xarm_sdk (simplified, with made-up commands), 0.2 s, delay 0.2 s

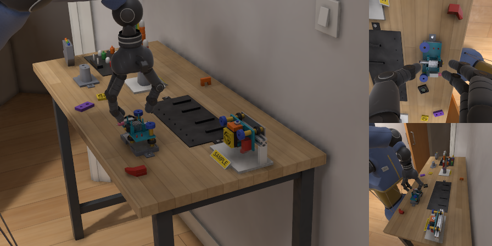R 609 -173 107, 1 1 -100, -98 -21 -1, 58, tips 0 -34 177, 15 52 178, -15 40 179. Base. Camera 450 -1667 759, 17 89 -42, 98 -21 -5
arm.set_servo_cartesian([609.1, -173.3, 107.1, -179.6, 0.5, -78.0])
arm.set_gripper_position(321)
arm.move_thumb(0.0, -34.1, 176.8)
arm.move_index(15.2, 52.3, 177.8)
arm.move_middle(-15.2, 39.5, 178.7)
base.move(0.0, 0.0, 0.0)

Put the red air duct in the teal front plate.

arm.set_servo_cartesian([609.2, -174.1, 108.7, -179.6, 0.4, -78.0])
arm.set_gripper_position(249)
arm.move_thumb(0.0, -26.0, 176.7)
arm.move_index(15.2, 53.0, 177.8)
arm.move_middle(-15.2, 26.9, 178.5)
